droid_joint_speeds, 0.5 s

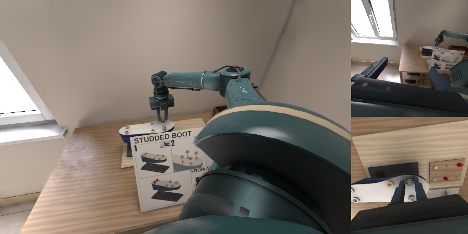R joints 79 69 -90 76 -91 79 43, 472 -497 179, 1 0 -100, -59 -81 -1, 24. L joints 5 77 68 124 -52 91 -2, 267 311 600, 64 -62 -45, -74 -66 -13, 110. Torso joints 492. Base. Head -54 38. Camera 80 -70 633, 46 -64 -62, -81 -59 0

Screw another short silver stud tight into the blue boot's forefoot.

[0.04, 0.01, -0.05, 0.00, 0.03, -0.03, -2.02, 0.78, 0.00, 0.01, 0.00, -0.01, 0.00, 0.00, 0.00, 0.00, -0.003, 0.000, 0.000, 0.000, 0.00, 0.00]
